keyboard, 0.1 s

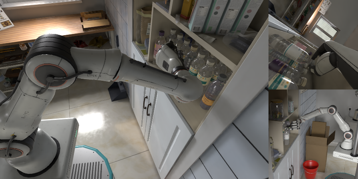R 209 405 643, 53 4 85, -85 -1 53, 9, tips 23 45 176, 23 90 178, 9 62 94, -14 58 84, -30 58 76. Base. Camera 613, 1 73 69, 100 -1 0

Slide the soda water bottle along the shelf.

> a1 r2 w2 x9
